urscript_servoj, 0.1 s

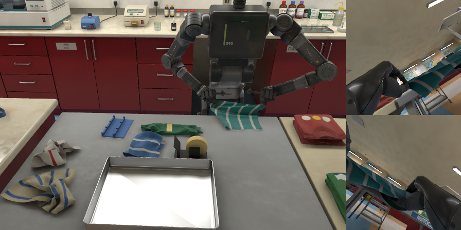R joints -33 25 -37 112 44 54 -47, 270 -117 807, 93 9 -34, 34 4 94, 0, tips 17 39 126, 16 52 126, 6 44 72, -10 40 64, -21 39 58. L joints 33 49 -115 117 -96 -92 118, 289 119 826, 89 -29 -34, -33 10 -94, 0, tips 17 -40 124, 17 -54 124, 7 -45 63, -10 -43 56, -22 -42 51. Torso joints 276. Base. Camera 1579 -262 1520, -86 -4 -51, -5 100 0
servoj([-0.5743, 0.4398, -0.6438, 1.9558, 0.7692, 0.9357, -0.8285]) # right
rq_move(255) # right
set_thumb([0.017, 0.039, 0.126]) # right
set_index([0.016, 0.052, 0.126]) # right
set_middle([0.006, 0.044, 0.072]) # right
set_ring([-0.010, 0.040, 0.064]) # right
set_little([-0.021, 0.039, 0.058]) # right
servoj([0.5785, 0.8467, -2.0099, 2.0353, -1.6840, -1.6046, 2.0618]) # left
rq_move(255) # left
set_thumb([0.017, -0.040, 0.124]) # left
set_index([0.017, -0.054, 0.124]) # left
set_middle([0.007, -0.045, 0.063]) # left
set_ring([-0.010, -0.043, 0.056]) # left
set_little([-0.022, -0.042, 0.051]) # left
set_torso([0.276])
set_base([0.000, 0.000, 0.0000])

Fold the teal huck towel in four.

servoj([-0.5739, 0.4374, -0.6421, 1.9561, 0.7705, 0.9367, -0.8300]) # right
set_thumb([0.015, 0.047, 0.123]) # right
set_index([0.017, 0.044, 0.123]) # right
set_middle([0.006, 0.044, 0.071]) # right
servoj([0.5788, 0.8490, -2.0102, 2.0356, -1.6841, -1.6059, 2.0623]) # left
set_thumb([0.017, -0.051, 0.120]) # left
set_index([0.018, -0.044, 0.121]) # left
set_ring([-0.010, -0.042, 0.056]) # left
set_little([-0.021, -0.042, 0.051]) # left
set_base([0.000, 0.000, -0.0001])
